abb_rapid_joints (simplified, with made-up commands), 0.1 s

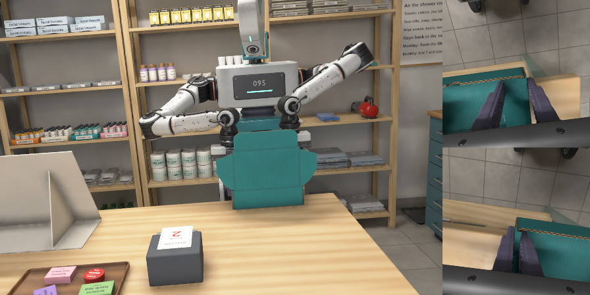R joints 67 36 -75 108 72 -98 69, 421 -140 24, 1 -2 -100, 1 100 -2, 9. L joints 110 18 -121 103 105 -63 76, 421 66 48, 1 1 -100, 0 100 1, 40. Torso joints 404. Base. Camera 1736 -170 497, -97 0 -23, 2 100 -7
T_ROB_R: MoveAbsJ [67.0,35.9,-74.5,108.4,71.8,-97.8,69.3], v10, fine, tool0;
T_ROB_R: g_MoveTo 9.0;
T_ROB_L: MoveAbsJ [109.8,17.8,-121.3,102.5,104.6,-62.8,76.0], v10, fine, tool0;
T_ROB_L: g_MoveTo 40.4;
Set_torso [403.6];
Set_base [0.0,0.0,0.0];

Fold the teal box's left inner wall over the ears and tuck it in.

T_ROB_R: MoveAbsJ [66.7,35.0,-75.4,107.1,71.4,-97.9,69.0], v60, fine, tool0;
T_ROB_R: g_MoveTo 6.1;
T_ROB_L: MoveAbsJ [107.7,16.4,-122.4,101.2,103.1,-62.3,76.5], v150, fine, tool0;
T_ROB_L: g_MoveTo 40.3;
